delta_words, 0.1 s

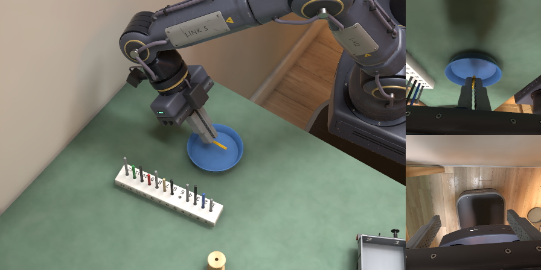R 162 906 1069, 0 100 0, 48 0 88, 110. L 30 1030 673, 49 81 -32, 55 0 84, 4. Camera 1875, 2 84 55, 100 -2 0

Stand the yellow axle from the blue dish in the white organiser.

R right 0 tipaway 0 L up 2 near 1 tipnear 1 ccw 2 tipleft 2 close 3
